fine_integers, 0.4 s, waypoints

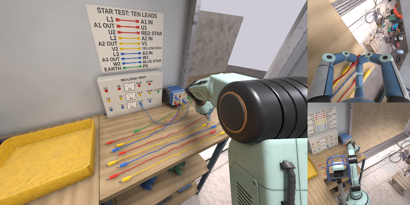R 436 -357 905, -4 -62 -79, -89 -34 31, 7, tips 0 -13 133, 7 3 132, -11 8 134. Base. Head -24 30. Camera 100 173 1307, 79 -35 -51, -41 -91 0
43560,-35727,90458,21432,-13344,4112,668,0,-1297,13314,679,342,13166,-1076,808,13377,0,0,0,-4203,5321

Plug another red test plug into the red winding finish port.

46929,-34027,92827,24084,-9464,6713,0,0,-960,13078,624,357,13146,-682,332,13053,2,2,1,-4187,5325
